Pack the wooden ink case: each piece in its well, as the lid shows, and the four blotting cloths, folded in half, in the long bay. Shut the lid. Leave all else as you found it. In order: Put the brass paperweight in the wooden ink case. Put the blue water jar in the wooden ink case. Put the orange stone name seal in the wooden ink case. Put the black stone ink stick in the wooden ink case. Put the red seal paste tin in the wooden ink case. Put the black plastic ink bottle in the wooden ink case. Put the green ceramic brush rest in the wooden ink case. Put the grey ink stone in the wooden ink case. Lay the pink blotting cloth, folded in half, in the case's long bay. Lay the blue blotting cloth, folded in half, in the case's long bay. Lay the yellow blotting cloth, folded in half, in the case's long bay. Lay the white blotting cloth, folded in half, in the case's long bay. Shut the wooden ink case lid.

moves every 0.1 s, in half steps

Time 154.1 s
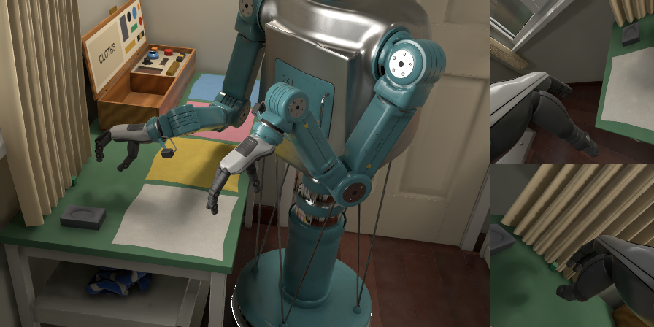C531 R426677525455589504411455507039t515519625i521573626m504574626e500664587 L503657465500600500578500563096t515512623i521394624m504394625e568662494

Rt529516497i501523499m500512502
Rt549537485i503545491m500535502
Rt548557468i504555480m500559492
Rt522565456i504547474m501565476
Rt495553461
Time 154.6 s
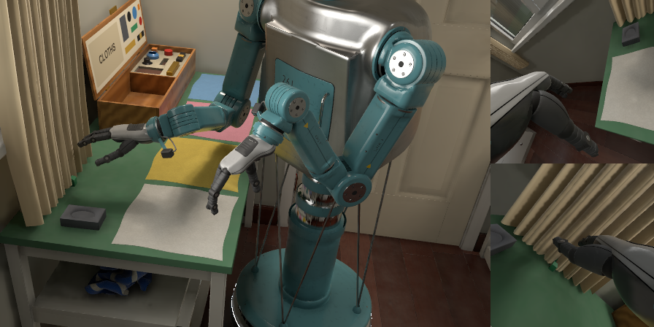C531 R426677525455589504411455507041t572581590i526636605m504640615e500664587 L503657465500600500578500563096t515512623i521394624m504394625e568662494

Rt486532476m501521483
Rt490513491i501502498m500504495
Rt496498505i501492507m500475516
Rt492488514i502485513m500420517
Rt484482517i502474519m501393479
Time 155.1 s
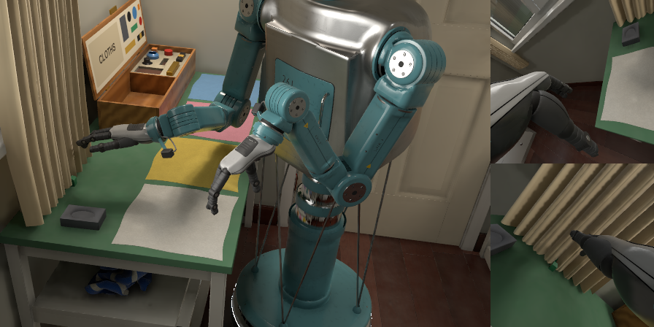C531 R426677525455589504411455507006t555595585i528631609m504600626e500664587 L503657465500600500578500563096t515512623i521394624m504394625e568662494

Rt477480516i502479514m501417443
Rt481487506
Rt489493502i500491504
Rt496498499m500501492
Rt499498501
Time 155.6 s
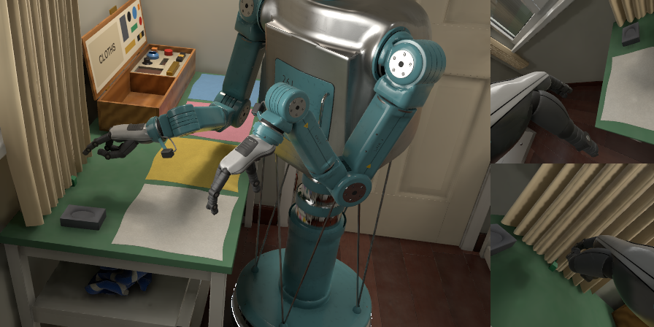C531 R426677525455589504411455507000t533580594i529611621m505540565e500664587 L503657465500600500578500563096t515512623i521394624m504394625e568662494

R498502500t500498500e489498504
R496506499m500500499e484496510
R494514501e482496511
R494522501e484496512
R492528501e488498510
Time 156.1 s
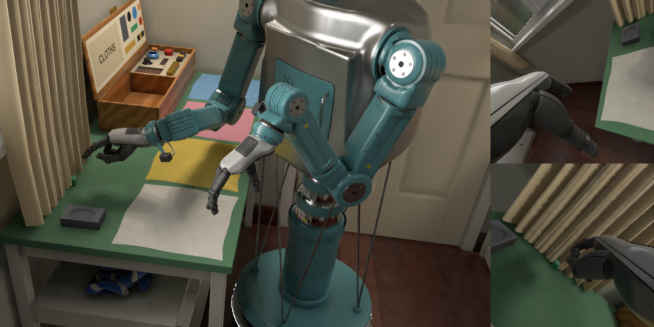C531 R425681525455589504411455507000t533578594i529610621m505540564e496663589 L503657465500600500578500563096t515512623i521394624m504394625e568662494

R488532502e493498507
R486536502500500502500
R486536500
R488534500
R490528500
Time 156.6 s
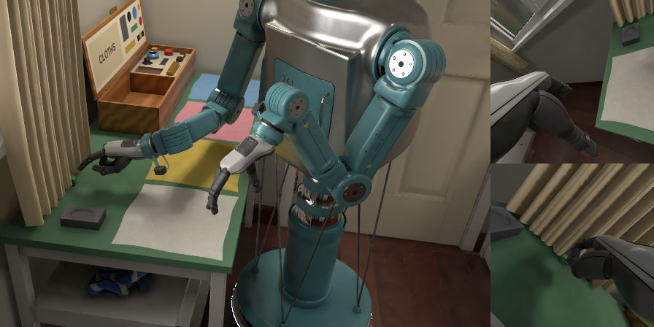C531 R421690526454589504411454507000t533578594i529610621m505540564e495663589 L503657465500600500578500563096t515512623i521394624m504394625e568662494

R494522501
R496514501
R498508500
hold
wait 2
R498500500
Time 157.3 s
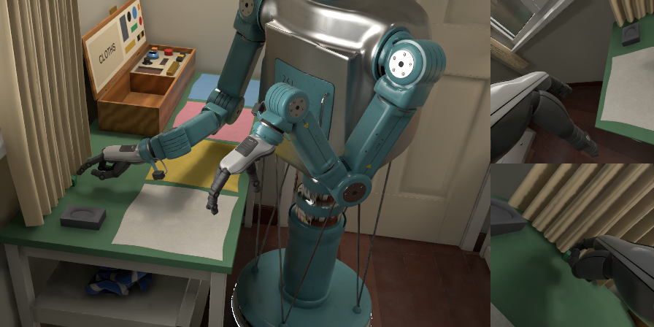C531 R420693526454589504411454507000t533578594i529610621m505540564e495663589 L503657465500600500578500563096t515512623i521394624m504394625e568662494

R496500501
R494500501
R492502501
R492502501
R494502501
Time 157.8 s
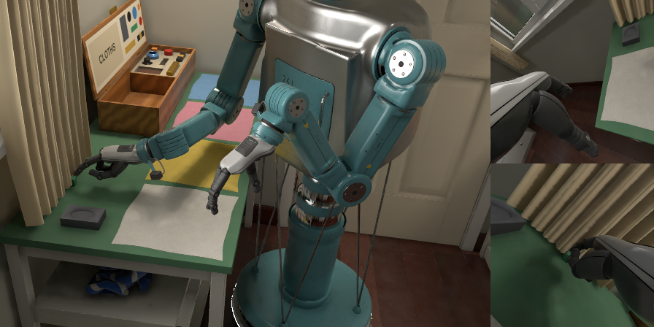C531 R419693526454589504411454507000t533578594i529610621m505540564e495663589 L503657465500600500578500563096t515512623i521394624m504394625e568662494

R494500501
R494500501
R494502501
R494502501
R494502501498500500500
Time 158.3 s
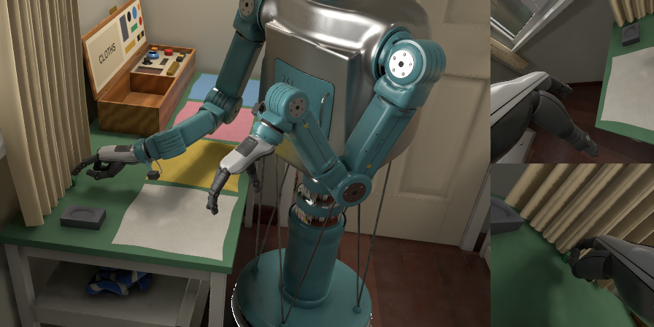C531 R417693526454589504411454507000t533578594i529610621m505540564e494662589 L503657465500600500578500563096t515512623i521394624m504394625e568662494

R494502499
R494502499
R494500499
R494500501
R494500501
